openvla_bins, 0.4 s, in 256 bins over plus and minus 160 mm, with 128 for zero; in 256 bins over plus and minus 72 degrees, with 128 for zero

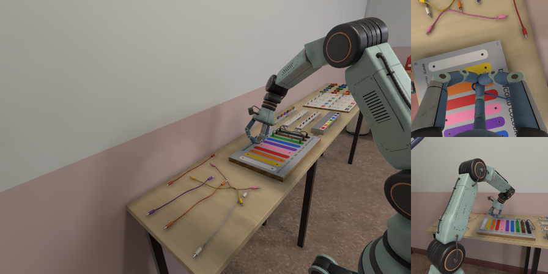R 208 23 886, -35 93 13, -6 -16 98, 3, tips 0 -10 134, 6 3 130, -10 7 133. Base. Camera 495, -9 -90 -42

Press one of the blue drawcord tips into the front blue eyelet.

145 123 132 109 195 147 0 128 128 129 123 125 124 128 130 130 128 128 128
